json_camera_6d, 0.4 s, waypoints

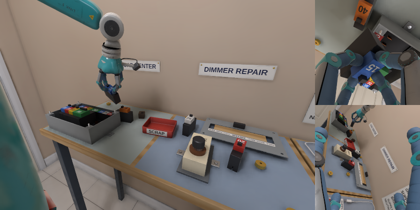R 400 4 -53, -64 -22 73, 76 -28 58, 126, tips 0 -73 123, 72 0 123, 0 72 123, -72 0 123. L -182 -64 529, -22 80 56, 72 52 -46, 33, tips 0 23 122, 17 0 120, 0 -24 122, -17 0 119. Base. Head 48 22. Camera 1151, 0 -93 -37
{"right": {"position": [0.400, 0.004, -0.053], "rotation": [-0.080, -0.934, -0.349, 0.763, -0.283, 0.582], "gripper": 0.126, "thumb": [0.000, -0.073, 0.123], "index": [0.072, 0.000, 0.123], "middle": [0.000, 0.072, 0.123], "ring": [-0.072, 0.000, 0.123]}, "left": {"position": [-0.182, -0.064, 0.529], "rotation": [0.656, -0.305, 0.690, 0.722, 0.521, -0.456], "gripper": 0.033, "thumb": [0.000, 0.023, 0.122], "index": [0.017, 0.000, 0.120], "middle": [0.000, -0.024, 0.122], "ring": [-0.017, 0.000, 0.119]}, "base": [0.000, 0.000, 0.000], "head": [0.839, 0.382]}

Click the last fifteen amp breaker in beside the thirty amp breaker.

{"right": {"position": [0.401, 0.004, -0.053], "rotation": [-0.081, -0.933, -0.350, 0.763, -0.284, 0.581], "gripper": 0.126, "thumb": [0.000, -0.073, 0.123], "index": [0.072, 0.000, 0.123], "middle": [0.000, 0.072, 0.123], "ring": [-0.072, 0.000, 0.123]}, "left": {"position": [-0.229, -0.059, 0.510], "rotation": [0.950, 0.211, 0.229, 0.070, 0.571, -0.818], "gripper": 0.018, "thumb": [0.000, -0.005, 0.104], "index": [-0.016, 0.000, 0.094], "middle": [0.001, 0.015, 0.093], "ring": [0.014, 0.000, 0.098]}, "base": [0.000, 0.000, 0.000], "head": [0.839, 0.382]}
